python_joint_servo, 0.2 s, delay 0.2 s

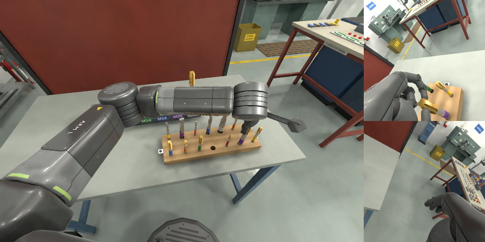R joints -39 87 91 102 92 -102 10, 327 -509 354, 0 0 -100, 100 0 0, 96, tips 15 -12 123, 21 106 124, 4 106 125, -13 107 122, -28 104 102. L joints 83 3 -81 97 45 -84 66, 448 -146 125, 5 -2 -100, -90 43 -5, 5, tips 17 -31 106, 24 -60 108, 6 -44 71, -10 -40 63, -21 -39 57. Torso joints 289. Base. Head 11 46. Camera 91 11 527, 65 13 -75, 18 -98 -1
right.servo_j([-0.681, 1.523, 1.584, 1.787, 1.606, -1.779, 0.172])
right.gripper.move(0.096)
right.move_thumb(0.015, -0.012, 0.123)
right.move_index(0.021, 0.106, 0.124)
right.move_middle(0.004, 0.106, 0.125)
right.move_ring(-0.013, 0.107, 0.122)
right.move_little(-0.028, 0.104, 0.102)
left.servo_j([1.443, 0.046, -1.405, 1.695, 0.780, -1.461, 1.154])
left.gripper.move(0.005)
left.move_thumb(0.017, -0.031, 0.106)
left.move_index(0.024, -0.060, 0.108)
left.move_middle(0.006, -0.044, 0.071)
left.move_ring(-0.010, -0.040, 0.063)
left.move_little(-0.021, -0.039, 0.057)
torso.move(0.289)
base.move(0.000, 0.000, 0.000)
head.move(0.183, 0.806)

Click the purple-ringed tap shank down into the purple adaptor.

right.servo_j([-0.682, 1.521, 1.582, 1.789, 1.606, -1.777, 0.172])
left.servo_j([1.536, 0.028, -1.314, 1.680, 0.880, -1.537, 1.113])
left.gripper.move(0.000)
left.move_thumb(0.020, -0.046, 0.099)
left.move_index(0.022, -0.045, 0.099)
left.move_middle(0.006, -0.044, 0.066)
left.move_ring(-0.010, -0.041, 0.058)
left.move_little(-0.021, -0.039, 0.053)
torso.move(0.290)
